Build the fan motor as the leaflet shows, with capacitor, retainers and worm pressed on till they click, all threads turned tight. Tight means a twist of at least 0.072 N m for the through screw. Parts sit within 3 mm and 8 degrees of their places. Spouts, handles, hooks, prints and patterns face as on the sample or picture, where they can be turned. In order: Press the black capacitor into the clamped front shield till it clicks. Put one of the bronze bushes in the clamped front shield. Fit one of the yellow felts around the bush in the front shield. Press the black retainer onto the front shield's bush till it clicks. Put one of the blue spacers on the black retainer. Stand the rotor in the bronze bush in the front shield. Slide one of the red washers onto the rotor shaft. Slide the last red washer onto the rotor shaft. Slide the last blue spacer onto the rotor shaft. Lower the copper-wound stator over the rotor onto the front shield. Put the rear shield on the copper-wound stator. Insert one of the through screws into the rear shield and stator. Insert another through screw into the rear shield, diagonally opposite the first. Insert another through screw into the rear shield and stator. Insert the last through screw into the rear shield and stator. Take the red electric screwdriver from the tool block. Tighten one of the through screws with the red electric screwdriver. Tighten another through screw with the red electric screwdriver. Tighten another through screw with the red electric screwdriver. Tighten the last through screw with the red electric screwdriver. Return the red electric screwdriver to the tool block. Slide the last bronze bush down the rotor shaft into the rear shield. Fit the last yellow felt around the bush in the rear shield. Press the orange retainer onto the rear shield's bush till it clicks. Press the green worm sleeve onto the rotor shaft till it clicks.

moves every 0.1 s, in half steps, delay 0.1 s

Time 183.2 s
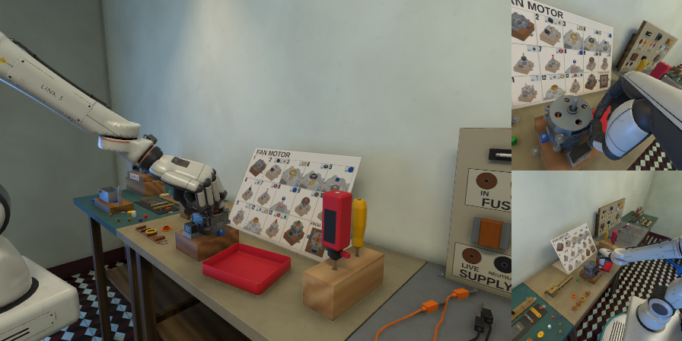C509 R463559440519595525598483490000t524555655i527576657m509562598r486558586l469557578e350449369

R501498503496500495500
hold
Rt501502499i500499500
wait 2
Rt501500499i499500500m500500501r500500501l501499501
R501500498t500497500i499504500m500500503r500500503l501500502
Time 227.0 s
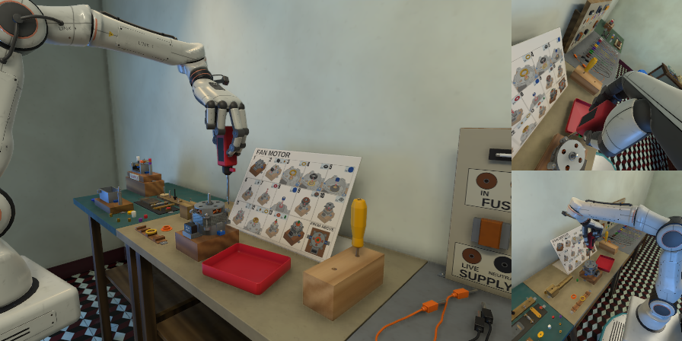C509 R476516453499600497569498427035t522538676i534595678m509595678r485561579l468560572e381451399

hold
hold
R496504500498500499500
R493510500497500501500
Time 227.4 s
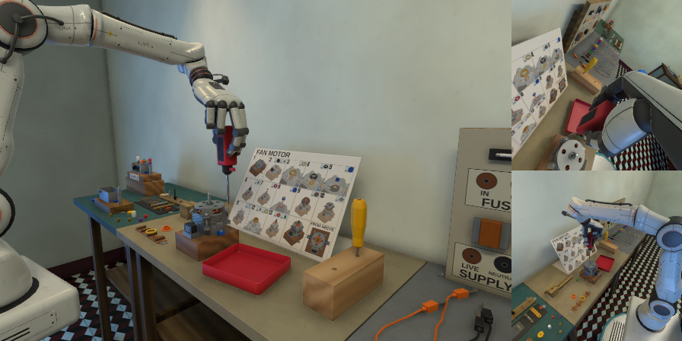C509 R476516453499600496569498427035t522538676i534595678m509595678r485561579l468560572e381451399

R493510500
R497506498
R499504497
R499504497
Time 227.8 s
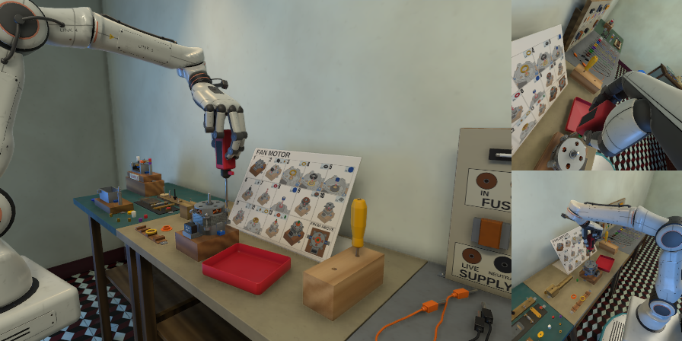C509 R475519454499600495569497427035t522538676i534595678m509595678r485561579l468560572e381451400

R499504497
R499506497
R499512497
R498518499
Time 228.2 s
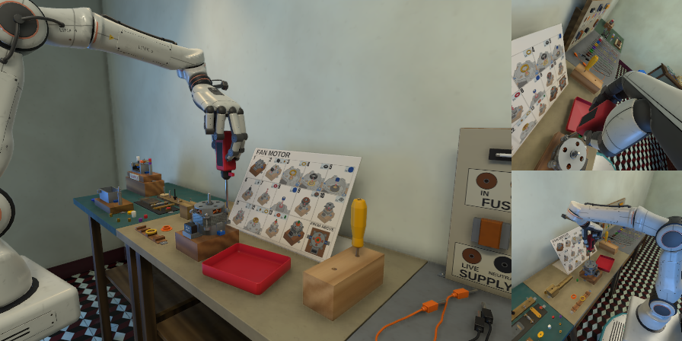C509 R476519454499600496569497427035t522538676i534595678m509595678r485561579l468560572e381451400

R498520499
hold
Rt504538486
hold
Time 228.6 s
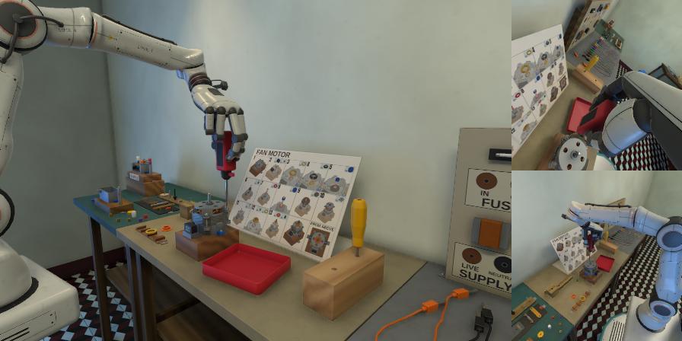C509 R476520454500600496569497427035t521538676i534595678m509595678r485561579l468560572e381451400

hold
hold
hold
hold
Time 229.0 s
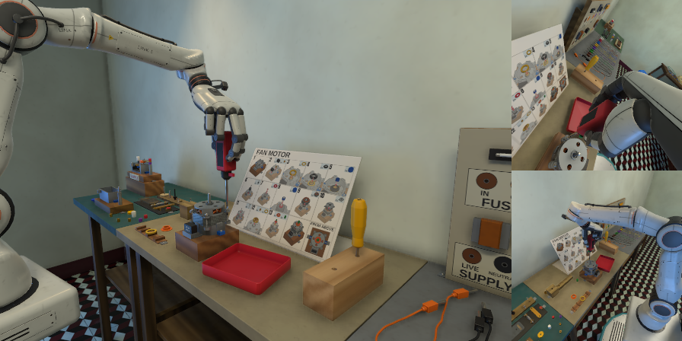C509 R476520454500600496569497427035t521538676i534594678m509595678r485561579l468560572e381451400

hold
R498518499
hold
hold
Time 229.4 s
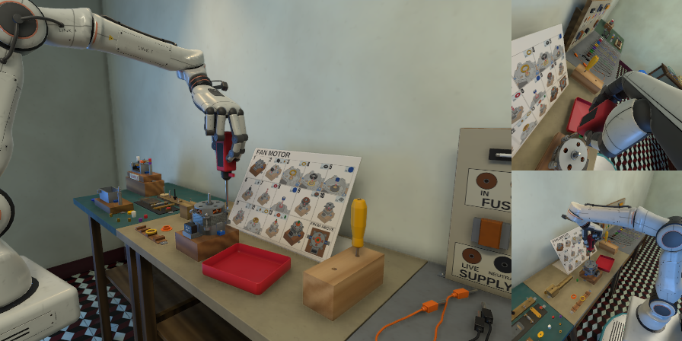C509 R476520454500600496569497427035t521538676i534594678m509595678r485561579l468560572e381451400

hold
hold
hold
hold
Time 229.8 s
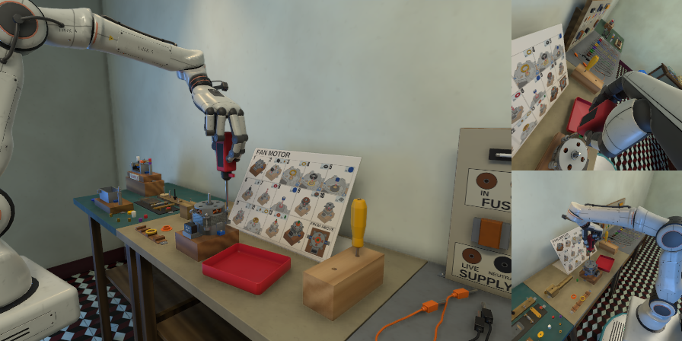C509 R476520454500600496569497427035t521538676i534594678m509595678r485561579l468560572e381451400

R497516498
hold
hold
hold
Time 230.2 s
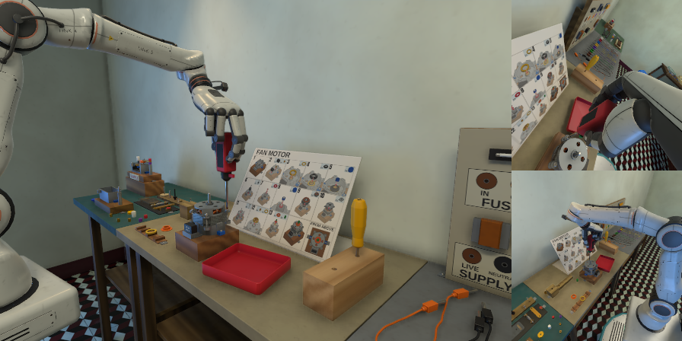C509 R476520454500600496569497427035t520538676i534594678m509595678r485561579l468560572e381451400

hold
R497514501
Rt510539487i497483495m499479492
R497516498
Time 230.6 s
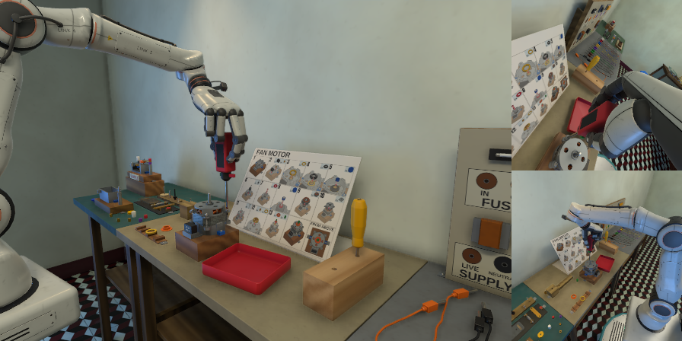C509 R476521454500600496570497428035t515537676i534592677m510596678r485562579l468560572e381451399

hold
hold
Rt513540487
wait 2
R498508496498496503500
R497502498499490502500t514540487
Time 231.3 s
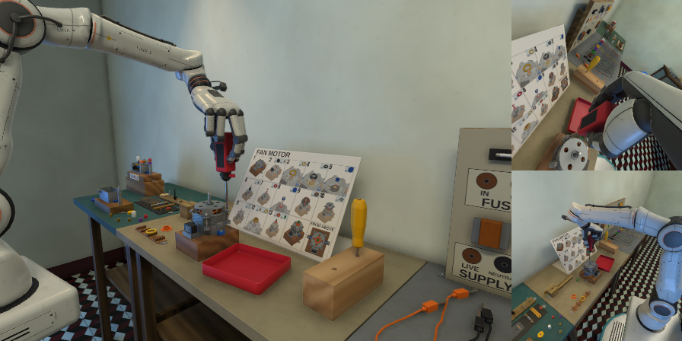C509 R476521454500600496571497429035t516537676i534592677m510596678r485562579l468560572e381451399

R497500498499486502500
R498498499499486502500
R499496497500484500500
R499496497500484500500
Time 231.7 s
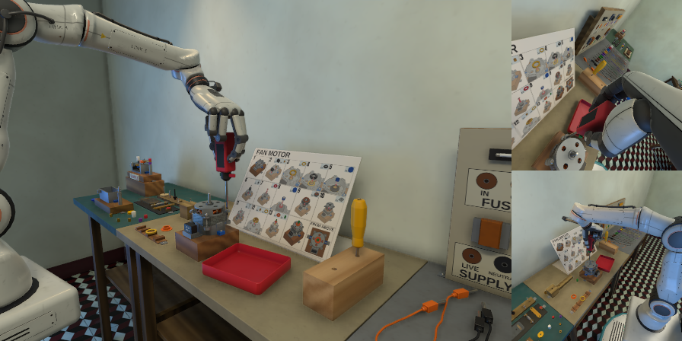C509 R475520454499600495579497439035t521537676i533593678m510595678r485561579l468560572e379450396

R499494497500486500500
R498494499501488498500
R498494499501486498500
R498492499500486500500t504540486i498480494m498482493
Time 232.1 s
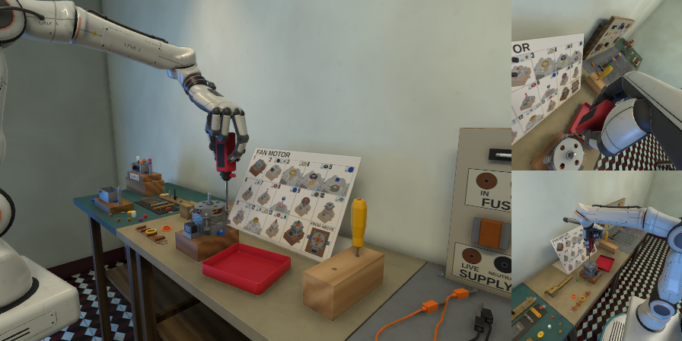C509 R475520454500600495586498448035t526538676i533595678m509593678r485561579l468560572e376449393

R499492497500486500500
R499494497501488498500t501540486m499483493
R498496499501492498500
R498498499
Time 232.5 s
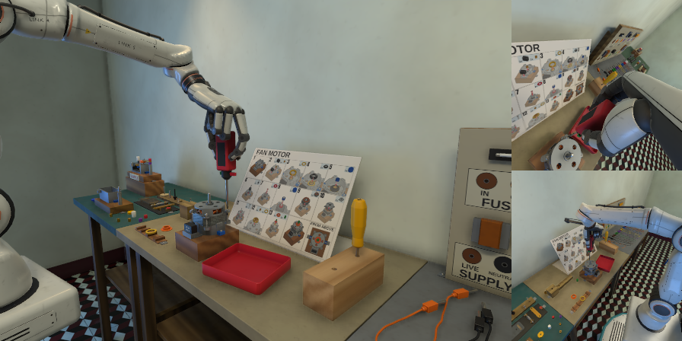C509 R475519454501600496590497457035t526537676i533595678m508593678r485561579l468560572e374448390

hold
Rt500540486
hold
hold
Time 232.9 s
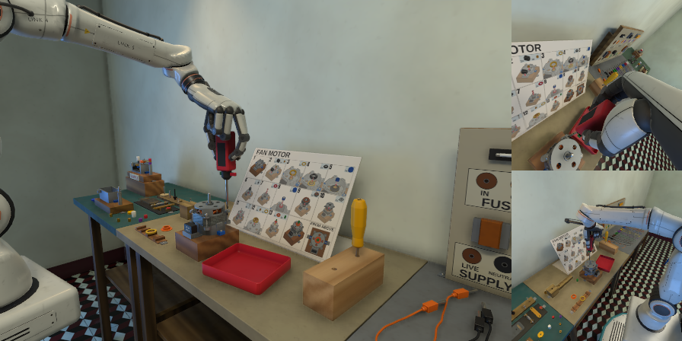C509 R475520454501600495591497458035t525538676i534595678m509593678r485561579l468560572e373448390

R498480499500502500500
R497464501500506500500
R488460512500514500500t500539486
R475470525500524500500
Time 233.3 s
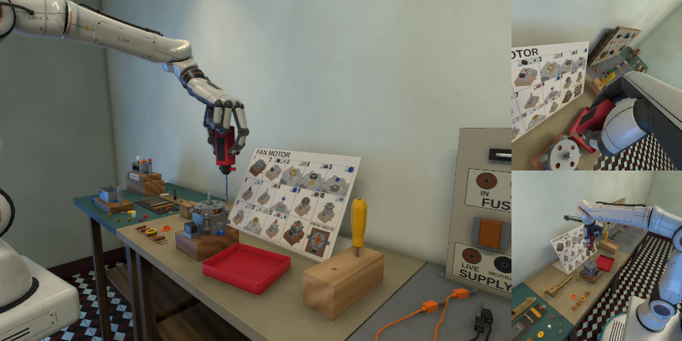C509 R475515454501600496589497454035t524538676i534595678m509594678r485561579l468560572e373448390

R465486537500528500500
R461496541499530502500
R463504538499528502500
R467506534499524502500
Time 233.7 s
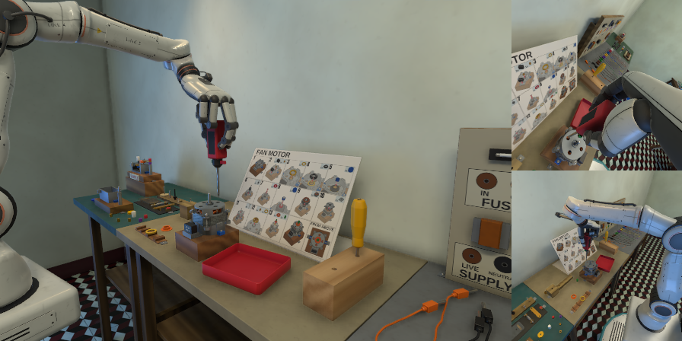C509 R468512462500600495577497437035t522538676i534595678m509594678r485561579l468560572e377450397

R476514523499518502500
R487518513501512503500
R495512504
hold
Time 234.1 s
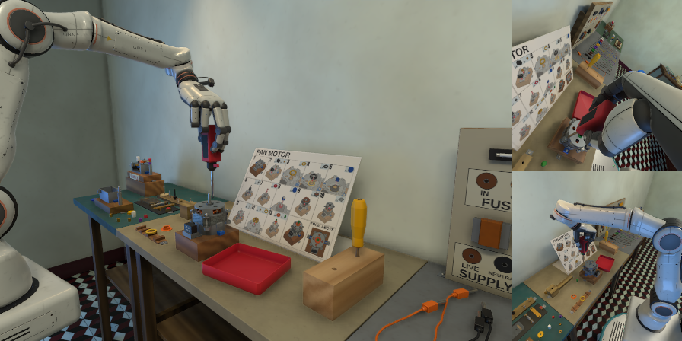C509 R464516467499600495569497428035t522538676i534595678m509595678r485561579l468560572e380452404

R498496496500500500500
hold
R499498497
R499504494
R497508493498500499500
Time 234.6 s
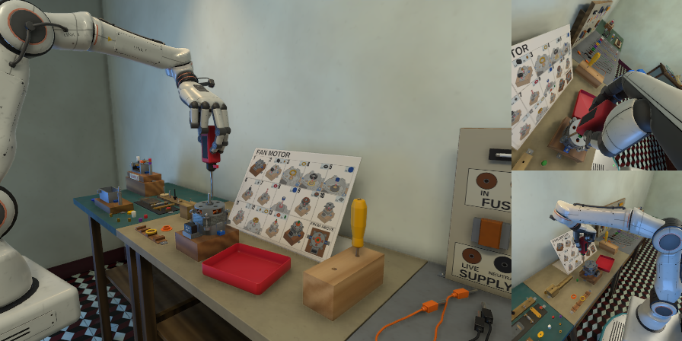C509 R463516467499600495569497428035t522538676i534595678m509595678r485561579l468560572e380452404

R499508494t501539487
R499506497
R499506497
R499506497
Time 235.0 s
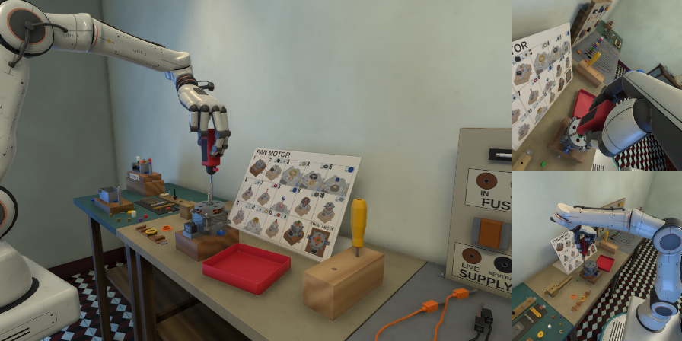C509 R463518466500600494569496428035t521538676i534594678m509595678r485561579l468560572e380452404

R499506497
R499510497
R498516499500500500500
R498522499
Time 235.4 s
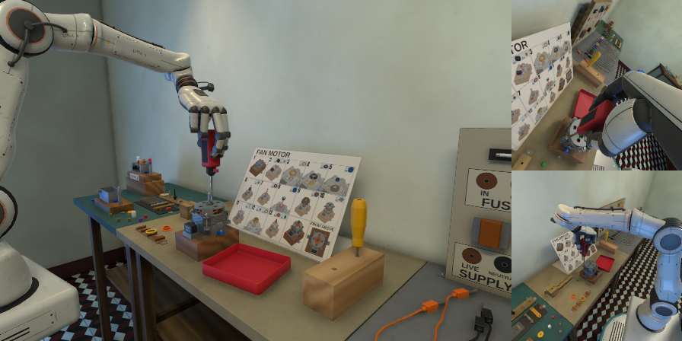C509 R463519466500600495569496428035t520538676i534594678m509595678r485561579l468560572e380452404

R498524499
R499524497t506538487m499479492
hold
hold
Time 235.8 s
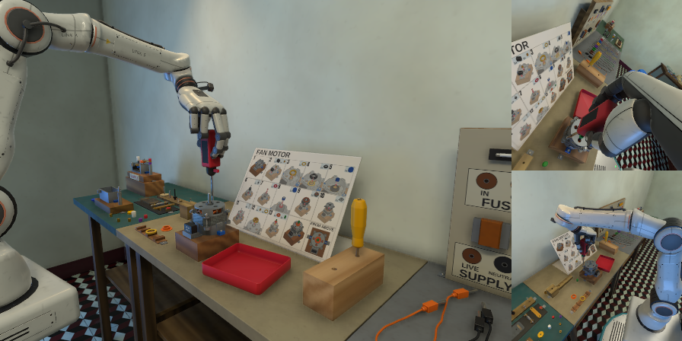C509 R463519467501600496569496428035t519538676i534594678m509596678r485561579l468560572e380452404

hold
hold
hold
hold
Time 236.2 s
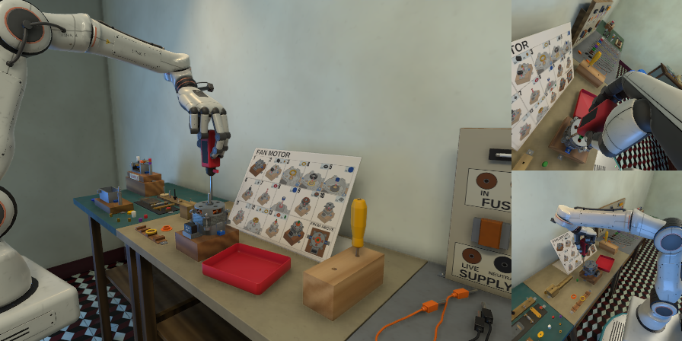C509 R463519467501600495569496428035t519538676i534594678m509596678r485561579l468560572e380452404

hold
hold
hold
R499522497
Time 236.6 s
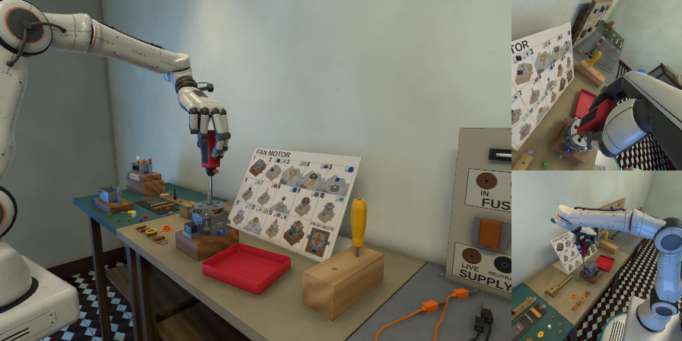C509 R463519467501600495569496428035t519538676i534594678m509595678r485561579l468560572e380452404

hold
hold
hold
hold
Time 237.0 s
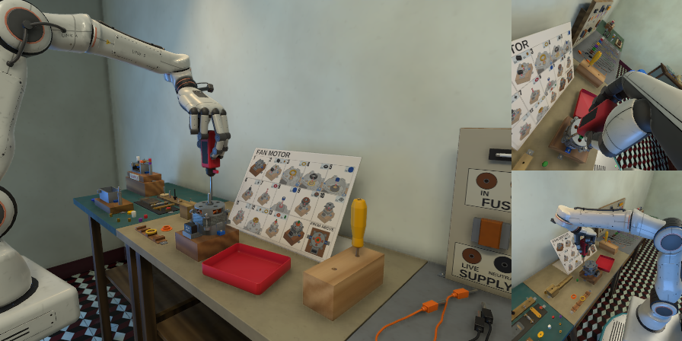C509 R463520467501600495569496428035t520538676i534594678m509595678r485561579l468560572e380452404

hold
hold
hold
R499520497
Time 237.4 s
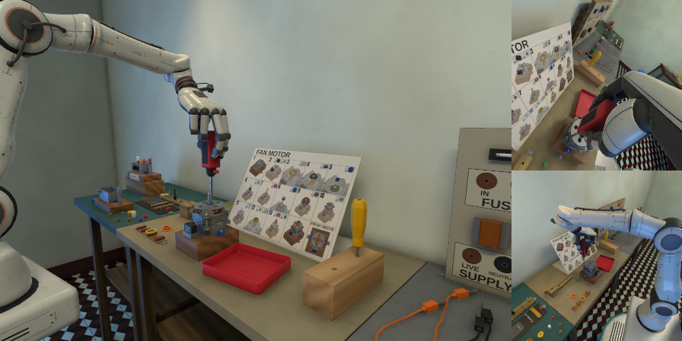C509 R463520466501600495569496428035t520538676i534594678m509595678r485561579l468560572e380452404

hold
hold
hold
R499516497
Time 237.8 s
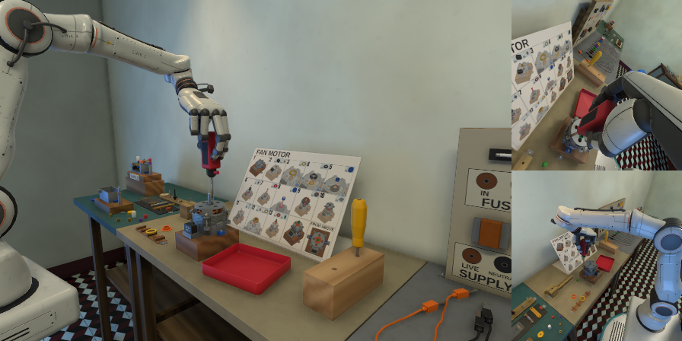C509 R463520466500600495569496428035t520538676i534594678m509595678r485561579l468560572e380452404

hold
hold
Rt510539487i497483495
hold
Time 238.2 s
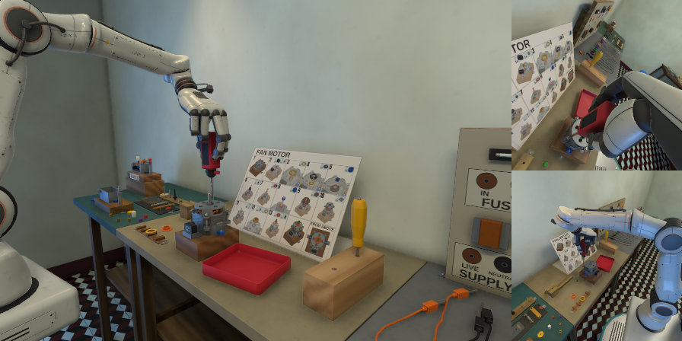C509 R464521467501600496570496429035t515537676i534591677m510596678r485562579l468560572e380451403

R498516496
Rt512540487i497484495
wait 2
R498510496497498501500
R498504496497490501500
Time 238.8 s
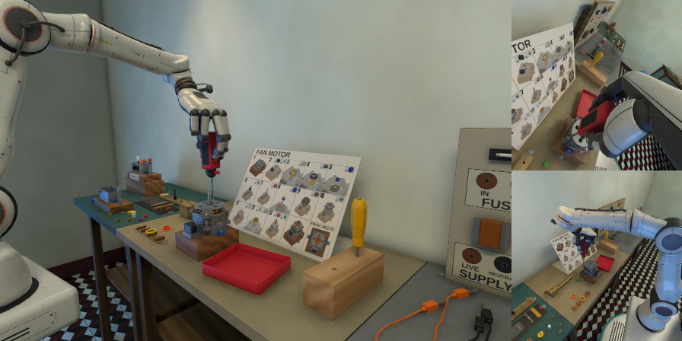C509 R464520467501600496571496429035t516537676i534592678m510596678r485562579l468560572e379451403

R498500496499486502500t513540487
R498498496499484502500
R499498497497484501500
R498496499498484499500
